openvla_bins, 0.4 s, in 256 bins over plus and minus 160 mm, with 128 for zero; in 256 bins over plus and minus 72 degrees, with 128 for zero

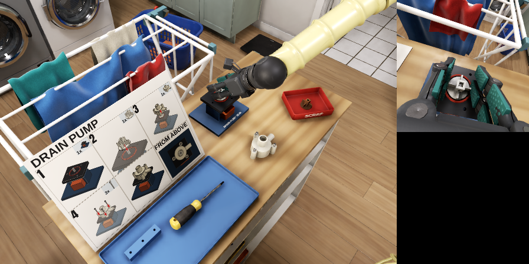R 68 -146 1012, -53 5 85, 68 -57 46, 39. Camera 817, 0 -63 -78

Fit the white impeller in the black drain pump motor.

128 130 130 128 128 128 125
